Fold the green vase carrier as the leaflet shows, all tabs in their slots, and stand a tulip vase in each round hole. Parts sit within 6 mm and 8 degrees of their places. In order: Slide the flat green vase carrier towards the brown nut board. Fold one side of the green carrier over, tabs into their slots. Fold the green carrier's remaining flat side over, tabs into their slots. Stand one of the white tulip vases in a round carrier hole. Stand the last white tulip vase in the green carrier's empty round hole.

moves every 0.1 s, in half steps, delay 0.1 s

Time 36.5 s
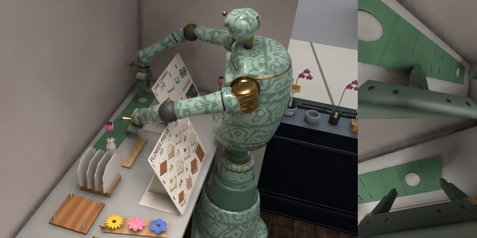C537 R459817740500600495534504594110e522727748 L442826668464574556524450583000e495744588

R509512535
R514528540
R511544530
R504548518
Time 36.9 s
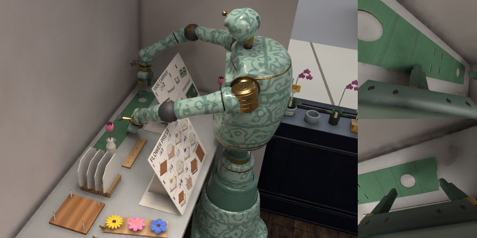C537 R461819745500600495534505594110e524728750 L442826668464574556524450583000e495744588

R499544503
R496534495
R494520487500500500500
R493508484
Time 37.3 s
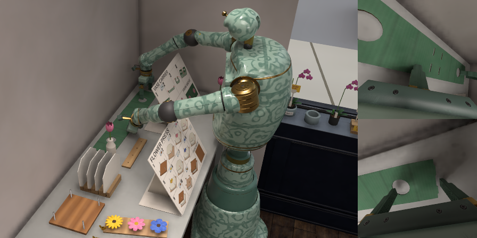C537 R462828747500600495534505594110e523735747 L442826668464574556524450583000e495744588

R491490480
R490476478
R486466469
R482464455
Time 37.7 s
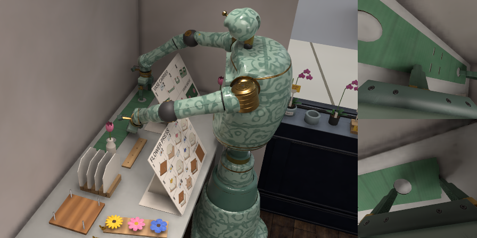C537 R461827745500600496534503594110e522734747 L442826668463575556524450583000e495744588

R480466447e483472488
R479468444
R477484440
R479504444 L502516499
